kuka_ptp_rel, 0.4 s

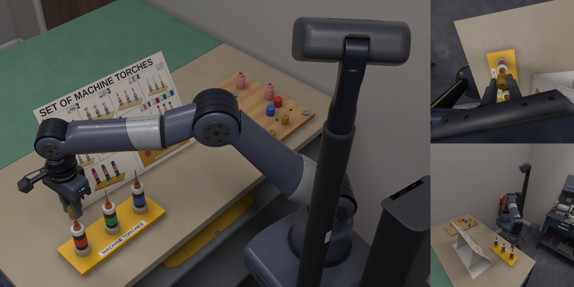R joints -59 52 41 0 87 -51, 368 520 175, 0 0 -100, 94 35 0, 24. Torso joints 520. Base. Camera -514 693 1147, 62 -40 -67, -54 -84 0

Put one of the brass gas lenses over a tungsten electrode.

PTP_REL {A1 -0.02, A2 0.30, A3 0.64, A4 0.00, A5 -0.95, A6 0.02}
GRIP(0.1)
